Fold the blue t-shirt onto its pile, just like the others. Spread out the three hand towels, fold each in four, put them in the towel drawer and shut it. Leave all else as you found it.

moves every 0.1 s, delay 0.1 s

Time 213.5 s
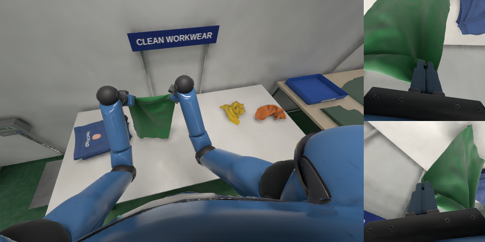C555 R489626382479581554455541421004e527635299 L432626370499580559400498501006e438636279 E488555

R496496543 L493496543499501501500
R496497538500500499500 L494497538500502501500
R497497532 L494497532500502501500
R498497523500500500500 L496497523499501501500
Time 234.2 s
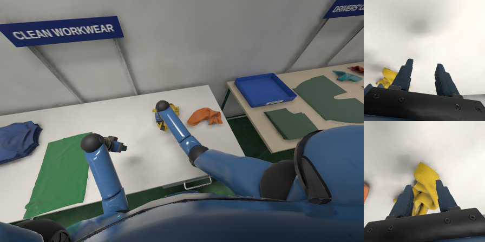C555 R468683375489597522403494478047e519632297 L414665321501595532401496515046e440648239 E488555

R500519500e500521500 L500519500e500520500
R500517499e500520500 L500517500e500520501
R500513499e500519500 L500513500e499519503
R500506500e500511500 L500506500e499511502
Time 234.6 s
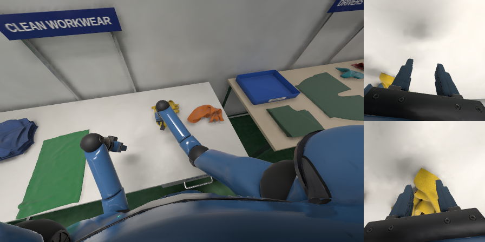C555 R468682375489597522403494478047e519632297 L414665321501595532401496515046e440648239 E488555

hold
hold
hold
hold
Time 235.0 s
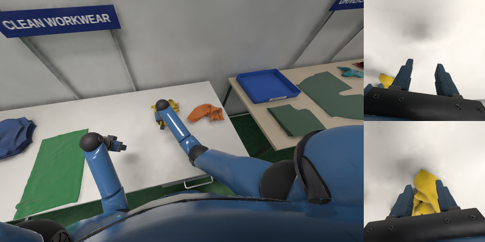C555 R468681375489597522403494478047e519633297 L414664322501595532401496515046e440649240 E488555

R500503500498500499500
R500507501497500498497
R499510503496500497500
R498513505496500497500
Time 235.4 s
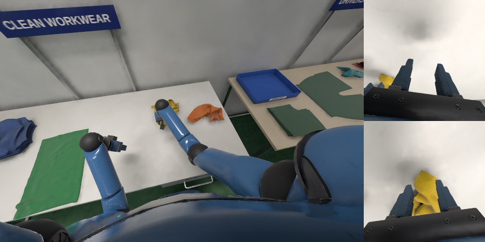C555 R467683376491598519402495479046e518632298 L414664321501595532401496515046e440649240 E488555

R498515505496501497500
R499516504496501497500
R499515504496500497500
R499513502497500497500
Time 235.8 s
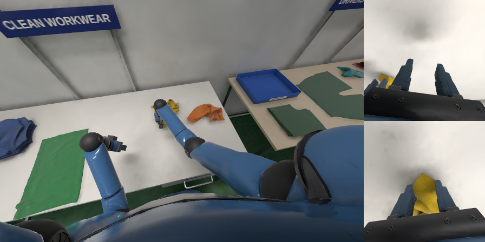C555 R467690378496599513402498480044e515627304 L414664321501595532401496515046e440649240 E488555

R499511501
R500510500499500500497
R501508499500500500496
R500505499500500500509
